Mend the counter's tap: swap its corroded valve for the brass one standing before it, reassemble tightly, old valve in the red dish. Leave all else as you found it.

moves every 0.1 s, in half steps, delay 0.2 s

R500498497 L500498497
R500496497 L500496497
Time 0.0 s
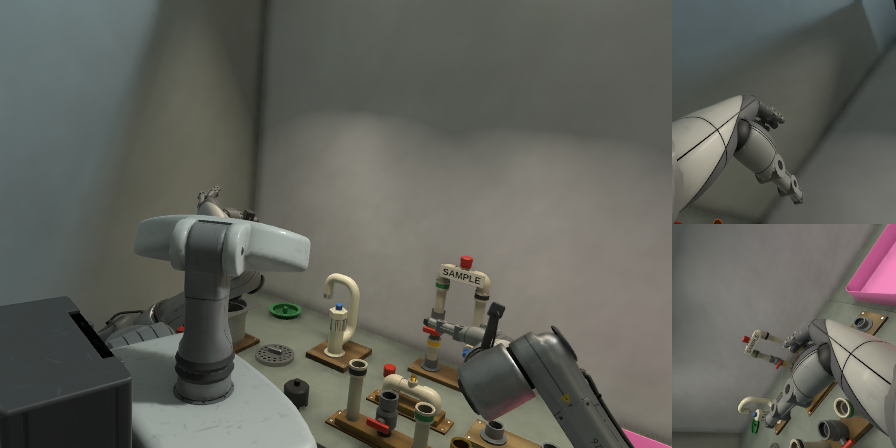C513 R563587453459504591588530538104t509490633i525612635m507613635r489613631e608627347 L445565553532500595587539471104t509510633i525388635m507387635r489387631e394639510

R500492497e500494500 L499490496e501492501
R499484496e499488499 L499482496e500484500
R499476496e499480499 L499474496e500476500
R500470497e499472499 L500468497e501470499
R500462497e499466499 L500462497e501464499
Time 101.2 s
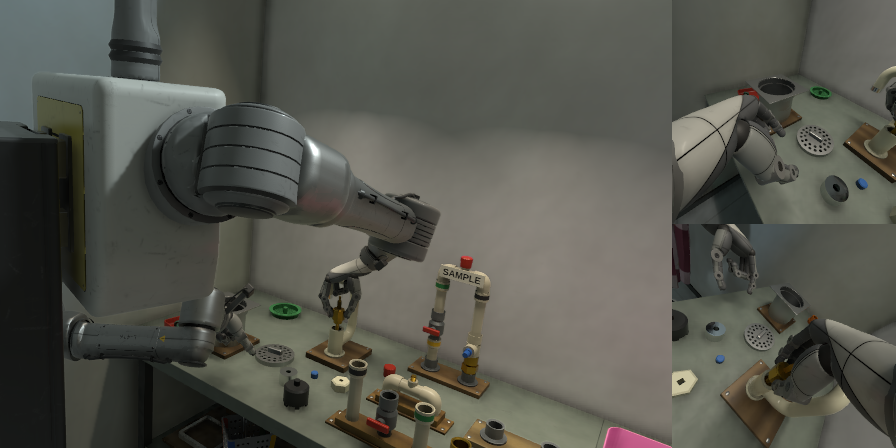C513 R514625544500600499404500529023t515530633i526568635m507570635r489546560e533547458 L462634512553577535556500417033t513483634i516415636m507453580r489456571e365610470

R502506496t495519494
R499508496t495519494
R497508497t495519494
R500506497t495519494
R500506497t495519494
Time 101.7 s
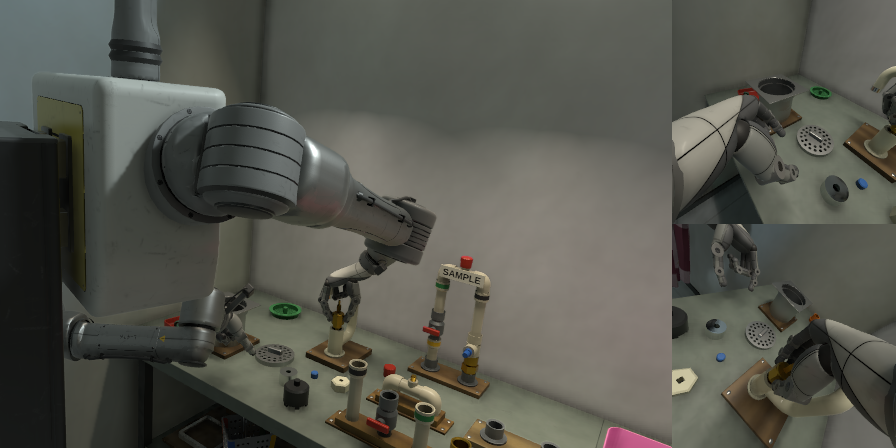C513 R514628544500600499404500529023t515530633i526568635m507570635r489546560e532549459 L462634512553577535556500417033t513483634i516415636m507453580r489456571e365610470

R499508496t495519495
Rt495519495
Rt495519494
R500500497t495520494i498492498
Rt495520494
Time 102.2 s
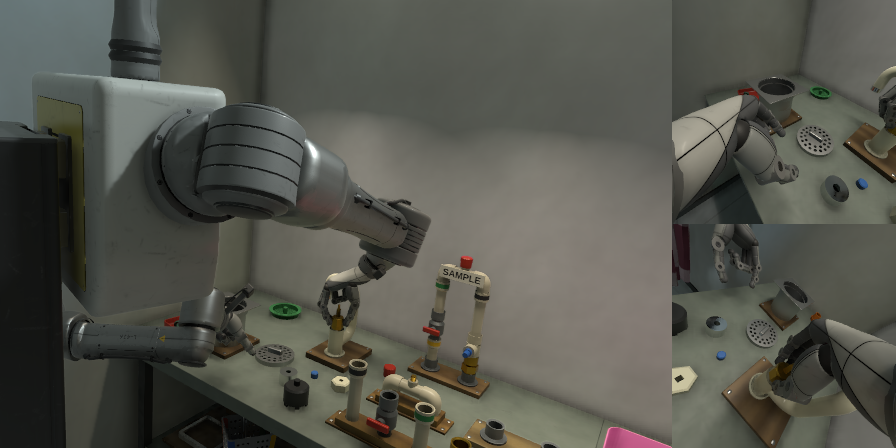C513 R514630544500600499404500529023t515529634i526568635m507569635r489546560e530550459 L462634512553577535556500417033t513483634i516415636m507453580r489456571e365610470

Rt495520494
Rt495519494
Rt495519494
R500500497501502499500t495519494
R501500499501530499500t495520494
R503500500501566499500t495520494e577492444
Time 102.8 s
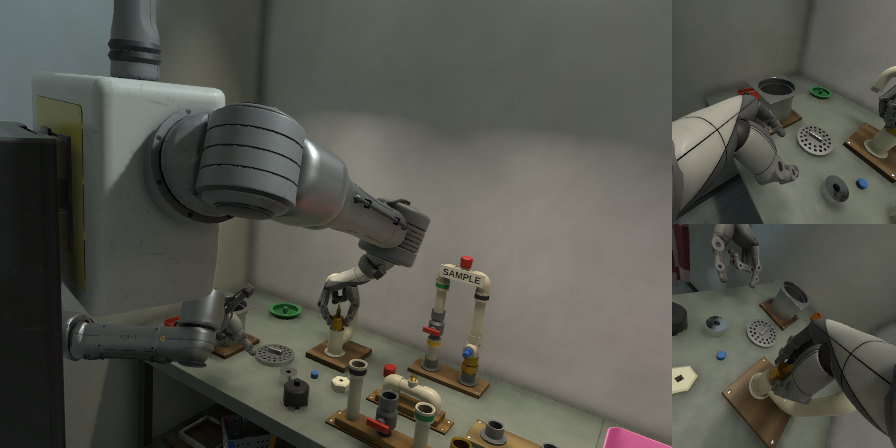C513 R514630544500600499404500529023t515530634i526568635m507569635r489546560e531550459 L462634512553577535556500417033t513483634i516415636m507453580r489456571e365610470

R503500497501582499500t495520494e581470446
R503500497501574501500t495520494
R503500497501562501500t495519494e537458481
R503500497503556500500t495519494
R502502496503556500500t495519494
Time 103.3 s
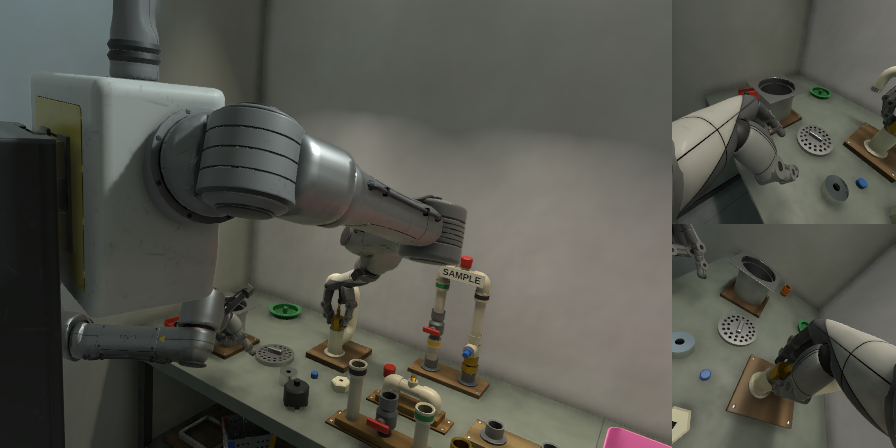C513 R514630544501600499435501576023t515530634i526568635m507570635r489546560e547543448 L462634512553577535556500417033t513483634i516415636m507453580r489456571e365611470

R499502496501564501500t495519494
R500502497501570501500t495519494
R500500497501578499500t495519494e482586470
R500500497501592499500t495519494
R500500497501606499500t494519494e443580504 L499498499
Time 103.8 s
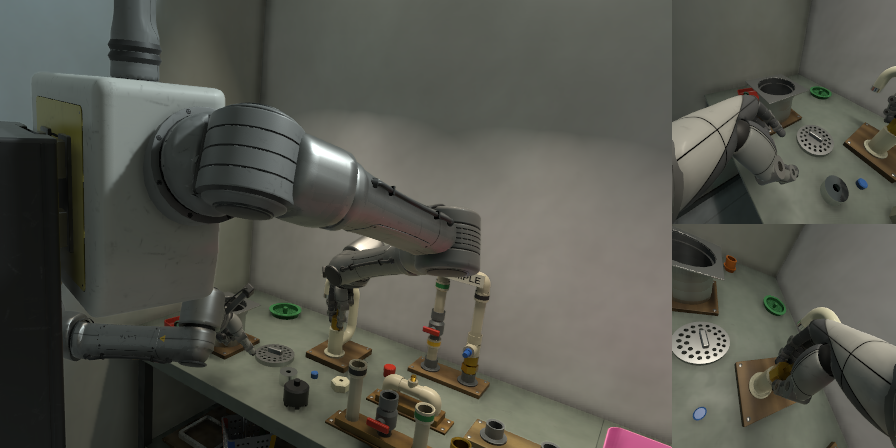C513 R514630544500600499496501600023t515530633i526568635m507570635r489546560e548555440 L462634512553577535556500417033t513483634i516415636m507453580r489456571e365611470

R502500496501612499500t494519494
R500500497500614497500t494519494e411550543
R500500497500614497500t494519494
R500500494500598497500t494519494e412512558
R500500494500556497500t495519494
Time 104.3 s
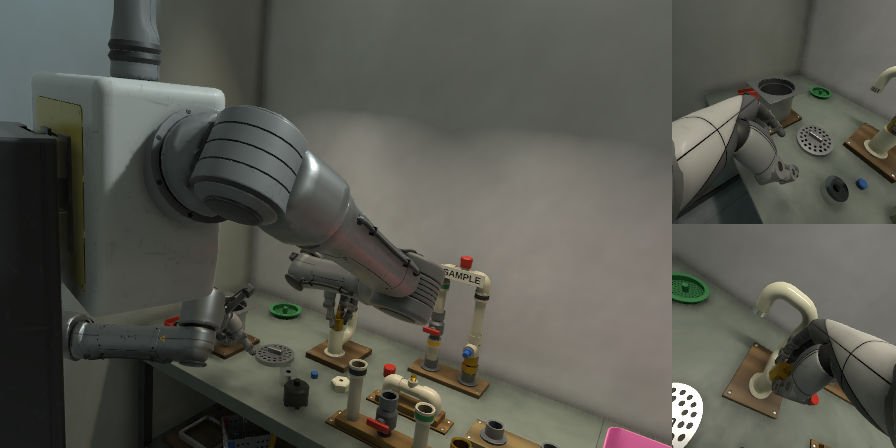C513 R514630544499600500583501556023t515530634i526568635m507570635r489546560e528571447 L462634512553577535556500417033t513483634i516415636m507453580r489456571e365610470

R500500494499520499500t494519494
Rt494519494
Rt494519494i499491497
Rt496512497i499494498m500494498
R500498494503498497500t499503500i500499500m500498500
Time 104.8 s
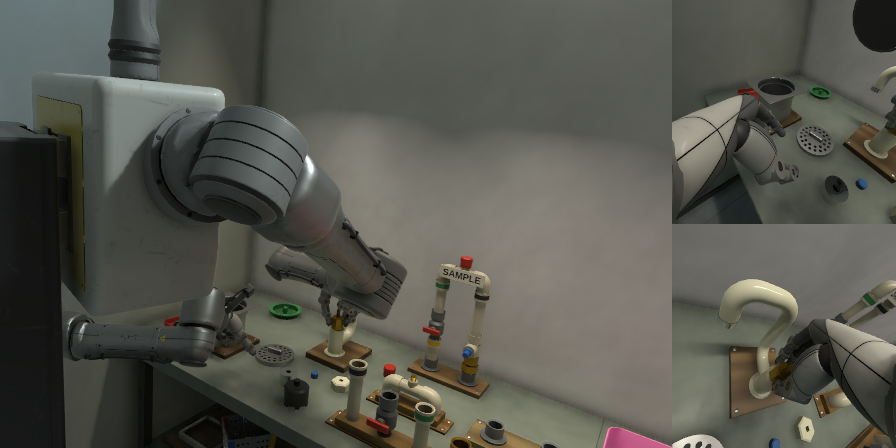C513 R514630544500600500594500534023t515530633i526568635m507570635r489546560e522571452 L462634513553577535556500417033t513483634i516415636m507453580r489456571e365611470

R500496494504498496500t500499500i499501500m500501500
R500494494504498496500
R500496494506498497500t500499500i499501500
R499498496506496497500m500501500
R499500496504484496500t500497500i500503500m500504500
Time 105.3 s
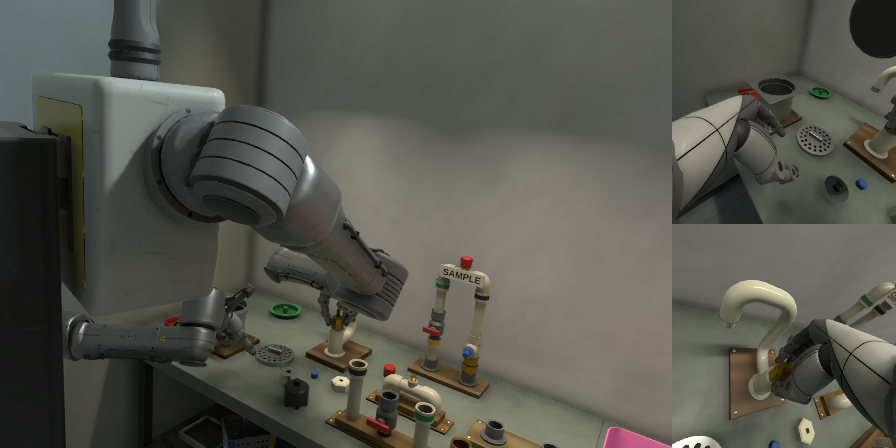C513 R514629544502600503594497535027t515528634i526570636m507572635r489546560e523572451 L462634513553577535556500417033t513483634i516415636m507453580r489456571e365611470

R500500497500444494500t499496500i500504500e556484472
R501500499497408494500t500498500
R502498496496392496500i500503500r500499503e596452453
R500498494496390496500t500501500m500501500r500499506
R500496497496390496500r500499507e573428475
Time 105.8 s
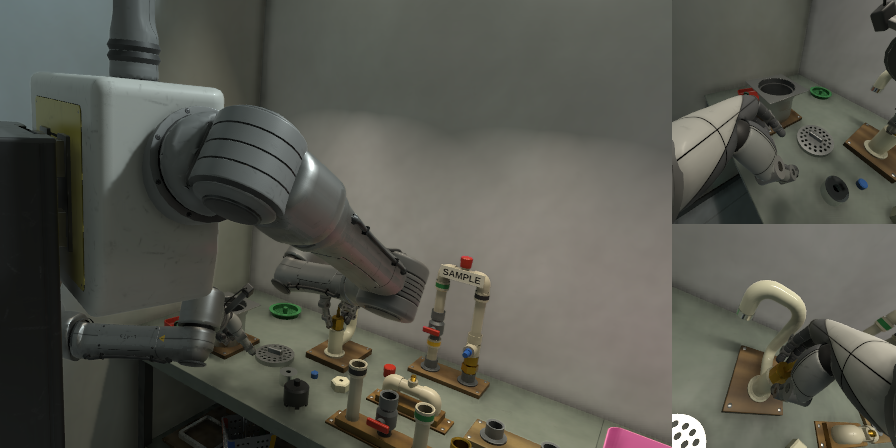C513 R514630544505600505558493581034t514525634i526575636m507575635r489546561e538566443 L462634512553577535556500417033t513483634i516415636m507453580r489456571e365611470

R499496499496390498500r500499506
R497496497496390498500r500499505e537376531
R497496497496398498500
R499494499497422500500r500499502
R501492501500444500500e409346613
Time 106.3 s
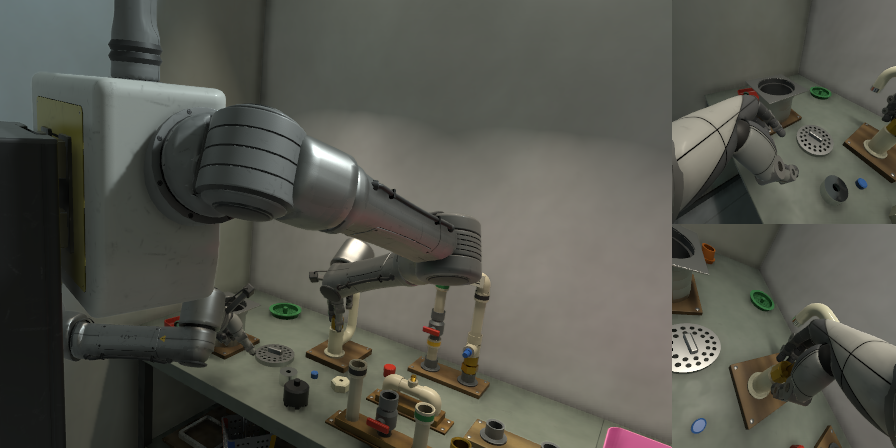C513 R513631543505600505470497595035t514525634i526576636m507576635r489544570e550538447 L462634512553577535556500417033t513483634i516415636m507453580r489456571e365611470

R508490503500454497500e385384606
R508486503499456496500e405444574 Le504502502
R499490499497450497500e448504533
R499496496497442497500e486548505
R502502493497436497500e492576500
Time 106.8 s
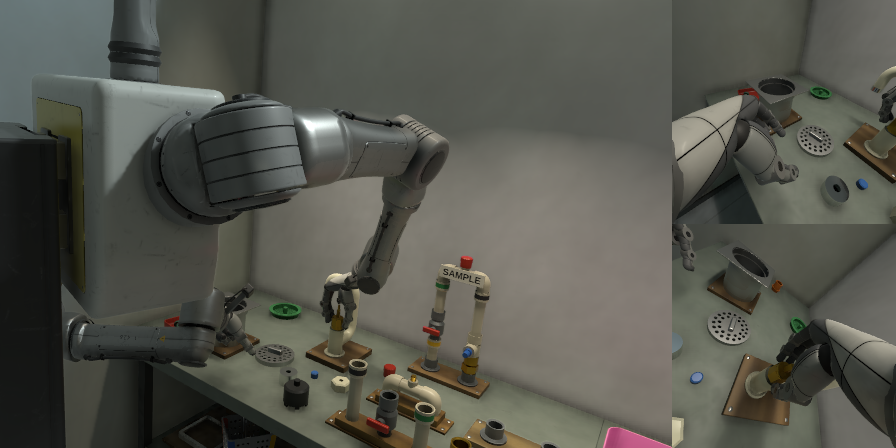C513 R514629545504600507426499567035t514525634i526576636m507576635r489543571e530516467 L462634513553577535556500417033t513483634i516415636m507453580r489456571e365611470

R502502493494440497500
R500502494496464498500
hold
hold
hold
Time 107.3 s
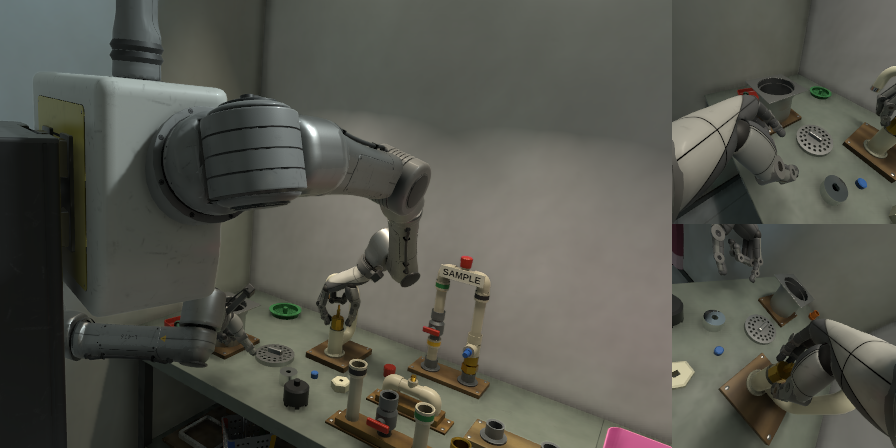C513 R514630544504600505404502528035t514525634i526576636m507576635r489543571e528529467 L462634513553577535556500417033t513483634i516415636m507453580r489456571e365610470

R500498497497502503500t500502500i500496500m499498500
R500500497493502504500t501504500i500493500m499495500
R499502499493504504500t501504500m500495500
R501502499494510505500t501504501i500493500m500495500e500532489
R502502496496540504500t500499500i500498499m500495500e540498476
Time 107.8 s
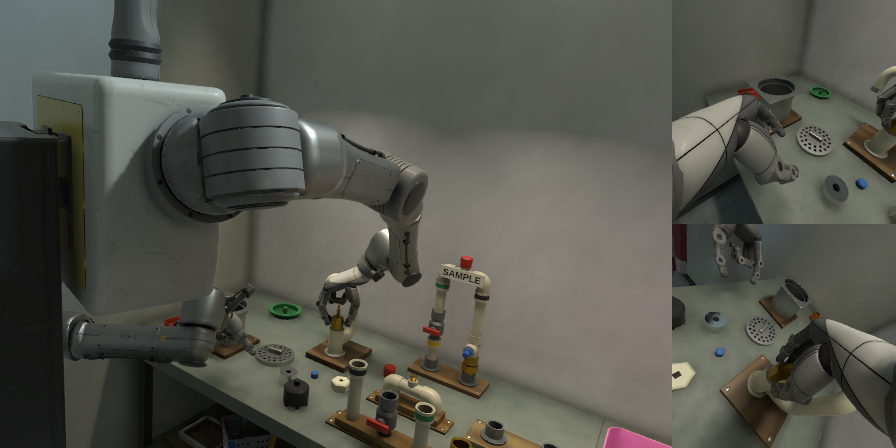C513 R514630544502600502404501529028t515528634i526571636m506573635r489543571e527534467 L462634512553577535556500417033t513483634i516415636m507453580r489456571e365610470

R502500493499574501500m500495500e579466458
R502496496501594499500t501507498i499495498m500497498
R501494499503604500500t501516497i498490498m500493497r500500497
R499494499503610500500t502522494i498487497m499489495
R500494497501612499500t502521494r500500497
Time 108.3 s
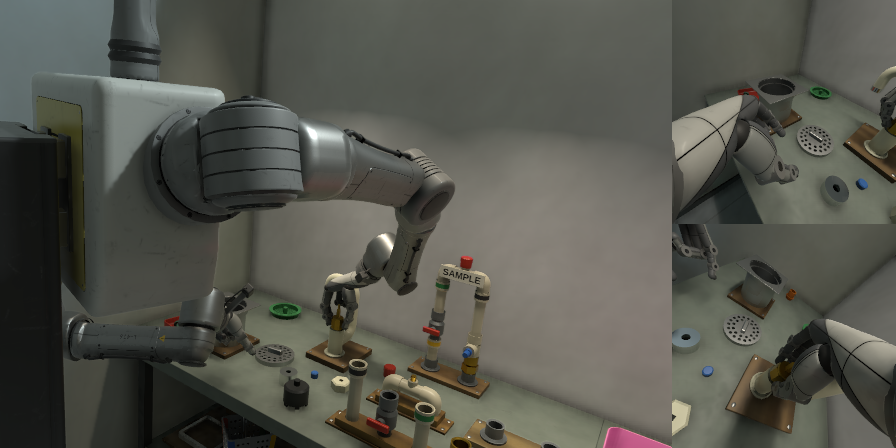C513 R514631544500600499436501576024t515529634i526569635m507571636r489543571e541526458 L462634512553577535556500417033t513483634i516415636m507453580r489456571e365611470

R501494499501610499500t502522493i498487496r500500497e500498500
R501494499501610499500t502521494m500489496r500500497e493528501
R502494496500610497500t502522493i497488496r500500497
R502494496499612499500t502522493r500501497
R502496496500612497500t502522493r500501497e435534545
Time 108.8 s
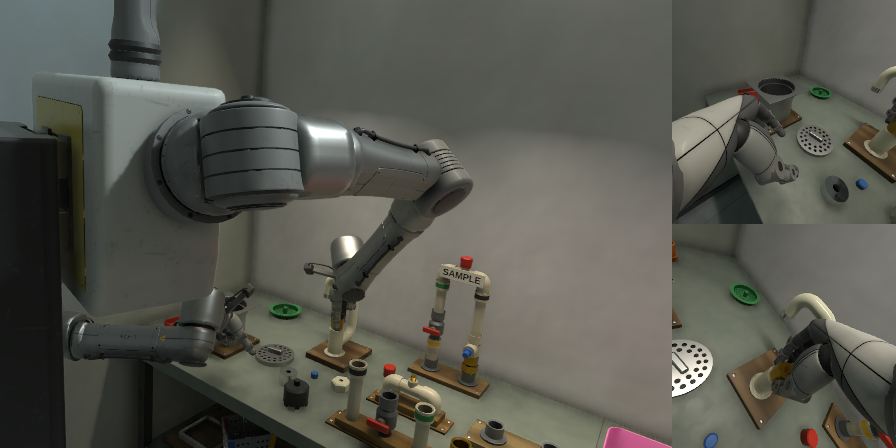C513 R514631544498600500533500594022t515530634i527567636m507570636r489543565e541529458 L462634513553577535556500417033t513483634i516415636m507453580r489456571e365610470

R500494494499610496500t502522493r500501497
R500494494497582497500t502522493r500501498
R499494493497538497500t502522493
R499494493t502522494r500502499
Rt501522494
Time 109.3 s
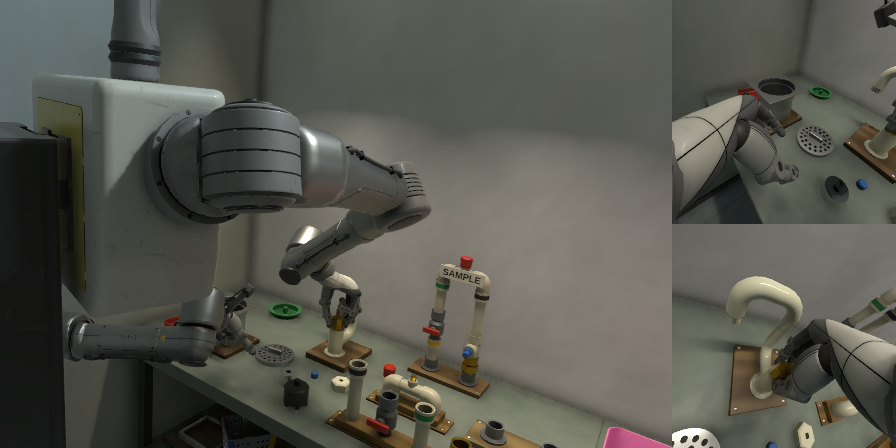C513 R514631544499600500594501535022t515530634i526567636m507570636r489545561e528537466 L462634513553577535556500417033t513483634i516415636m507453580r489456571e365611470

Rt501521494m499490496
R500494494501500499500t500510497i499494498m500495498
R500492494503498497500t500499500i500499500m500499500r500499500
R500490494504496496500i500501500m501500500
R500490494504496496500t500499500m500500499
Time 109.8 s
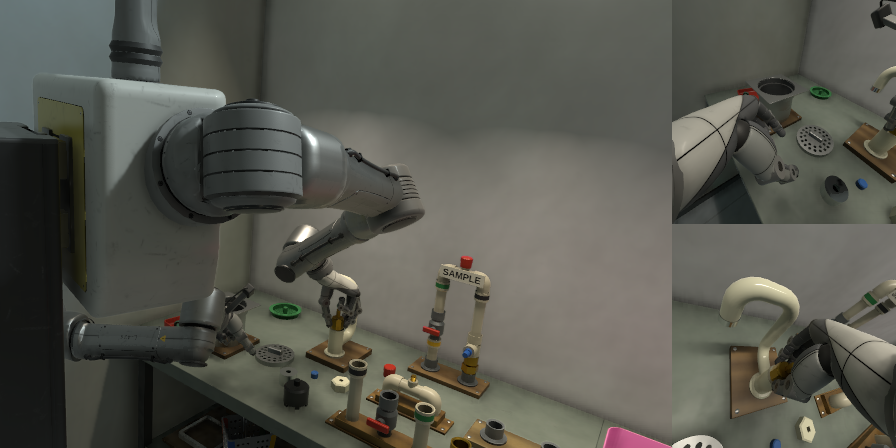C513 R514630544501600501594499534024t515529634i526568636m507571636r489547560e528537466 L462634513553577535556500417033t513483634i516415636m507453580r489456571e365611470

R500494494506498497500i499500499m500501499
R499500496506498497500t500499500i500501500m500502500
R499502496502468496500t499496499i500505499m500505500r500499502e517486492
R500500497499426496500t499495499i499508499r500499505
R500498497497400494500t500498500r500499506e560460465
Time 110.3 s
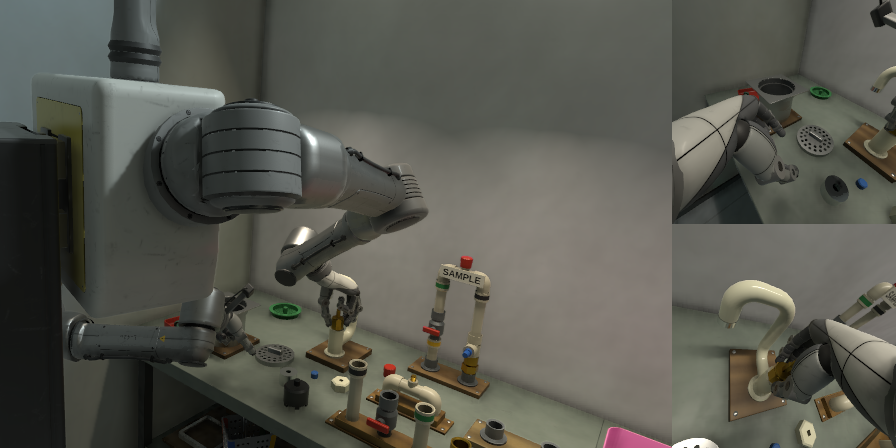C513 R514630544504600505592495538029t515527634i526571636m507573636r489546560e530535465 L462634512553577535556500417033t513483634i516415636m507453580r489456571e365611470

R500498494496390496500t500501500i500502500r500499506e569478451
R500498494496388496500r500499505
R499498496496388496500r500499504
R500496497496388496500
R500498497497388497500
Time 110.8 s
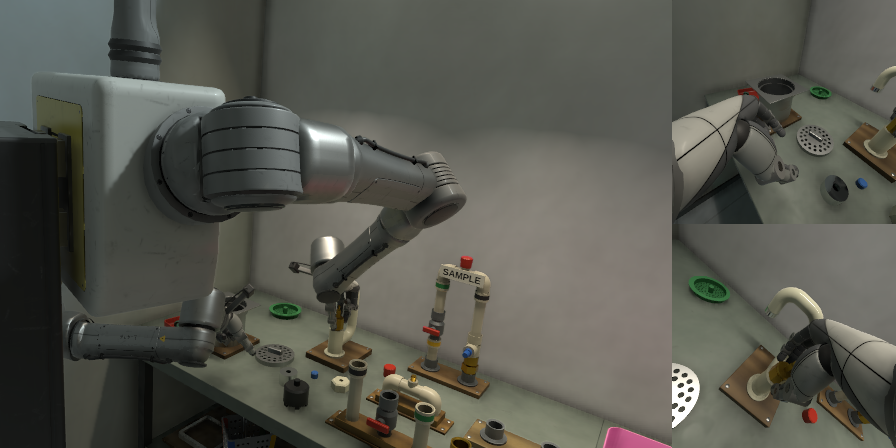C513 R514630544505600505523494597035t514525634i526577635m507576636r489544569e545529455 L462634512553577535556500417033t513483634i516415636m507453580r489456571e365610470

R500498497497390497500
R502496496496390496500e472512523
R499494499496390496500
R502500496495392494500e434570541
R500498497494418497500
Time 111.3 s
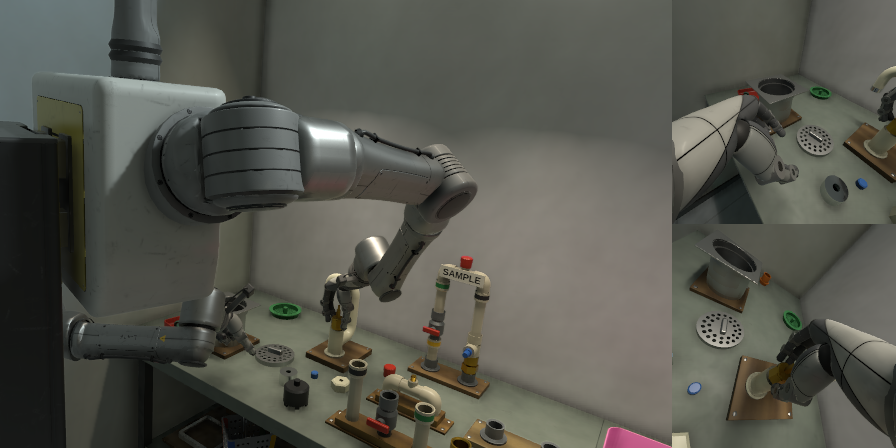C513 R514630544505600506428499569035t514525634i526577635m507576636r489543571e541529458 L462634512553577535556500417033t513483634i516415636m507453580r489456571e365611470

R500498494496460498500
hold
hold
hold
R500498497497502503500t500502500i500497500m500496499
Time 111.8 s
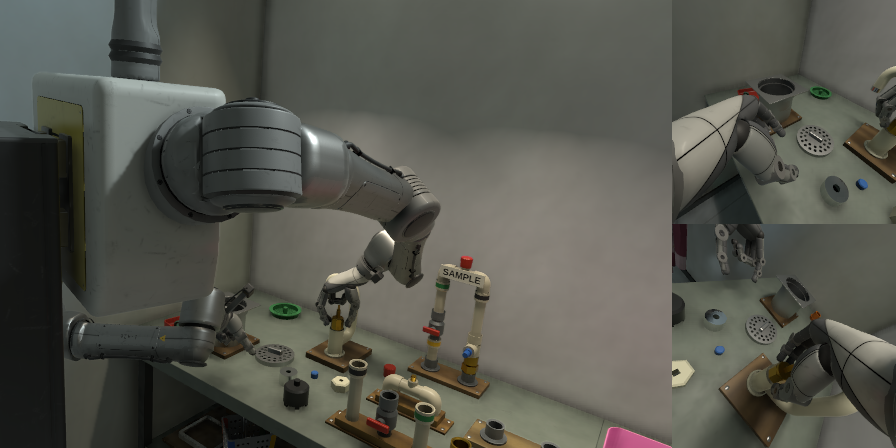C513 R514630544504600506404502528035t514525634i526577635m507576636r489543571e532538462 L462634513553577535556500417033t513483634i516415636m507453580r489456571e365611470

R501498499493502504500t501504500i500496500m500494499e480532502
R501500499493502504500i500496500m500495500
R500502497493508504500t500503500i500496500m500496500
R500500497496536504500t500498500i500496500m500501500e530492480
R500500497499566501500i500496500
